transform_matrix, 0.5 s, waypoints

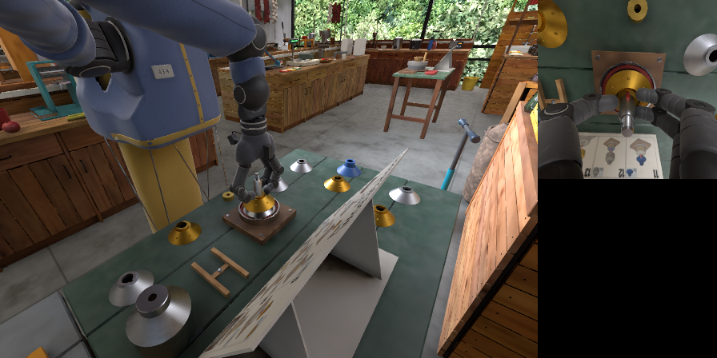R 626 -148 85, -1 0 -100, 8 100 0, 24, tips 0 -25 159, 15 21 160, -15 22 160. Base. Camera 977 -547 452, -53 67 -52, 80 60 -3
matrix: -0.997 0.080 -0.006 0.626 0.080 0.997 -0.003 -0.148 0.006 -0.003 -1.000 0.085; gripper: 0.024; thumb: 0.000 -0.025 0.159; index: 0.015 0.021 0.160; middle: -0.015 0.022 0.160
base: 0.000 0.000 0.000

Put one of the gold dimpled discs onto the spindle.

matrix: -0.997 0.079 -0.012 0.626 0.079 0.997 0.000 -0.148 0.012 -0.001 -1.000 0.073; gripper: 0.010; thumb: 0.000 -0.018 0.156; index: 0.015 0.018 0.158; middle: -0.015 0.016 0.158
base: 0.000 0.000 -0.001
